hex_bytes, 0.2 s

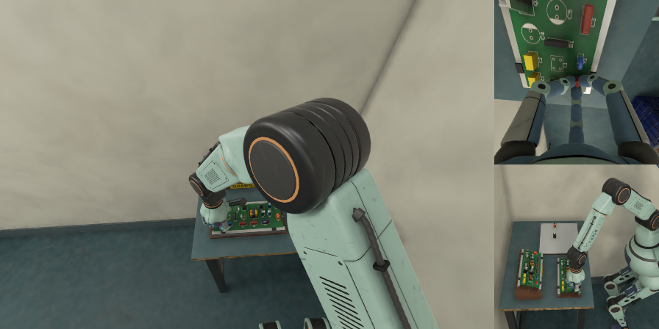R -99 655 326, 2 100 0, -32 1 -95, 4, tips 0 -10 146, 10 5 145, -8 4 146. Base. Camera 685, 0 73 69, 100 0 0

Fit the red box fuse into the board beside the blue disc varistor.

800800800800800800FA57F379F82D85D8548317CD82A817800800800
